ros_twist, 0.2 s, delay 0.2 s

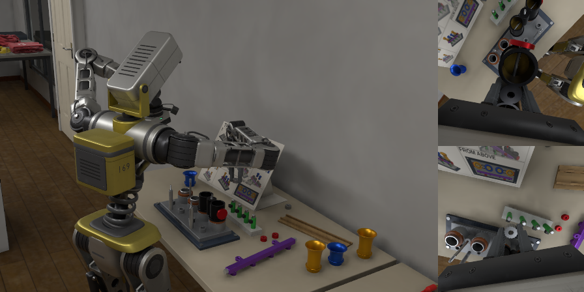R 489 -117 165, 1 -1 -100, 13 -99 1, 25. L 305 106 308, 13 -14 -98, -99 -10 -12, 37. Base. Camera -1027 -1138 931, 76 56 -33, 60 -80 2

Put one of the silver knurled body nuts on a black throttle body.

right_twist: {linear: {x: -0.003, y: 0.015, z: 0.006}, angular: {x: -0.01, y: -0.01, z: 0.08}}
right_gripper: {position: 0.000}
left_twist: {linear: {x: 0.025, y: -0.028, z: -0.039}, angular: {x: -0.08, y: -0.07, z: 1.12}}
left_gripper: {position: 0.001}
cmd_vel: {linear: {x: 0.000, y: 0.000}, angular: {z: 0.00}}
